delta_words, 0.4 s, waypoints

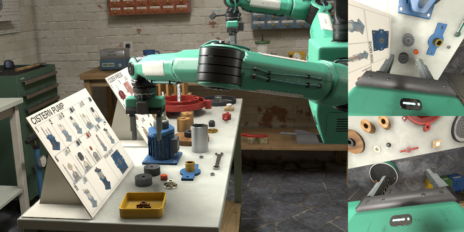R 250 199 2111, 0 100 0, 18 0 98, 110. L -99 387 1418, -1 100 0, 98 1 -17, 66. Base. Camera 521, -1 23 97, 100 4 0

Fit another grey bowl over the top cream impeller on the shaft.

R right 0 tipaway 0 L left 13 down 85 near 55 tipaway 0 B500500500
